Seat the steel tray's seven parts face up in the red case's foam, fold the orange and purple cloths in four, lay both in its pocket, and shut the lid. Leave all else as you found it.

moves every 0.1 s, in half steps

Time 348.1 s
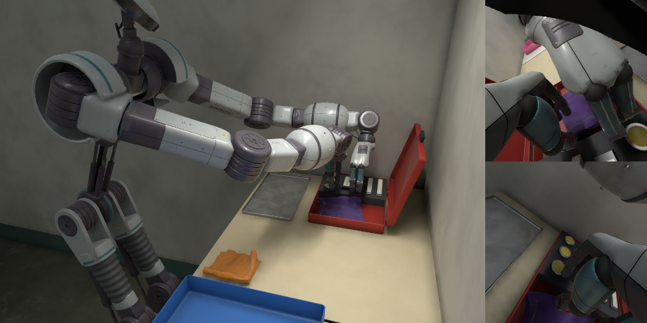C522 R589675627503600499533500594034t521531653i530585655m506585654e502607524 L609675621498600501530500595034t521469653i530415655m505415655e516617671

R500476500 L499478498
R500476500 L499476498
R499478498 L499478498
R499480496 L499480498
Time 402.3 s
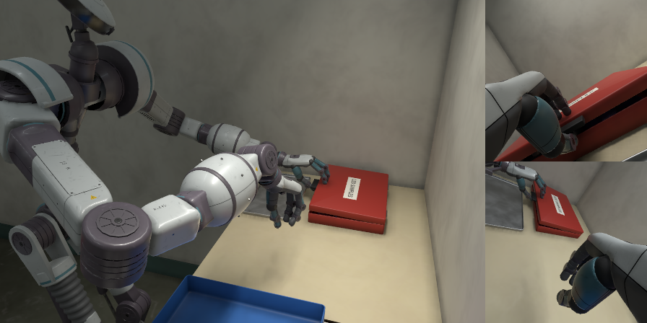C522 R529653516501600500581499559020t521538653i530578655m506578655e444601405 L575682635561576479428565525039t522472653i530414654m506411654e419629687

L498512501
L498514501
L498516501501500504500
L498518501
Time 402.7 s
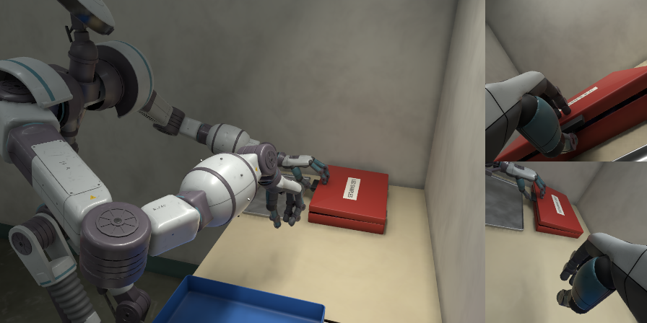C522 R529653516501600500581499559020t521538653i530578655m506578655e444601405 L575682635561576479428565525040t522471653i530412655m505409655e419629687

L502500499501500502500i500503500m500503500
Li500504500m500504500
Lm500505499
Li500504499
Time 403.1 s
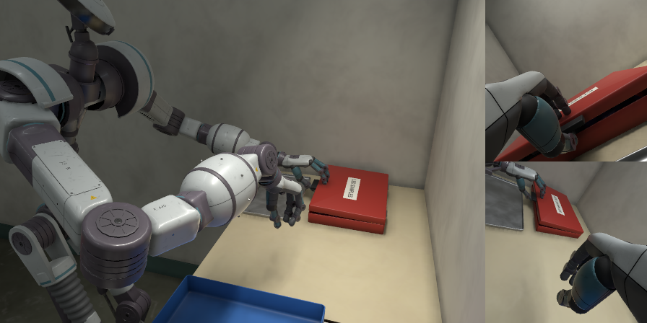C522 R529653516501600500581499559020t521538653i530578655m506578655e444601405 L575682635561576479428565525039t522471653i530414655m505411655e419629687

hold
hold
L500506500501500504500t500499500
L500508500i500504499m501504499
L500510500
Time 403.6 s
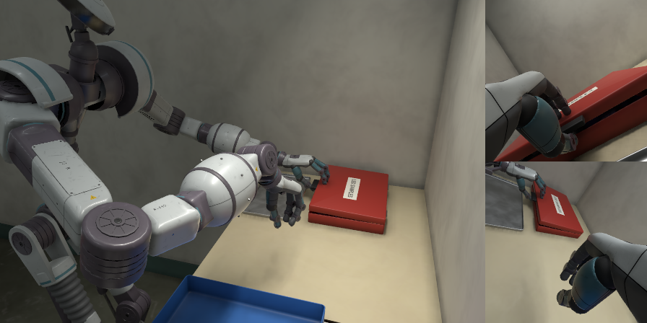C522 R529653516501600500581499559020t521538653i530578655m506578655e444601405 L575682635560577479427564525039t522472653i530414654m505411654e419629687

L500512500
L500514500t500498500
L500516500
L500518500499502504500i500504500
